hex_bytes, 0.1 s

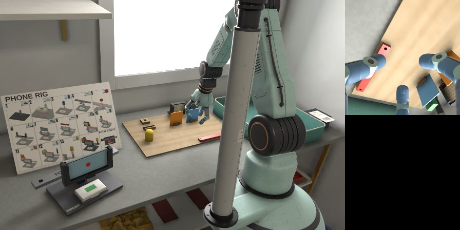R 166 625 1134, -7 98 18, -50 -19 84, 48, tips 0 -32 147, 28 16 146, -28 16 146. Base. Camera 772, 4 48 88, 100 -8 0

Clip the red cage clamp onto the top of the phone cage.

6E77E4888881807826A8E800800800800800800800800800800800800
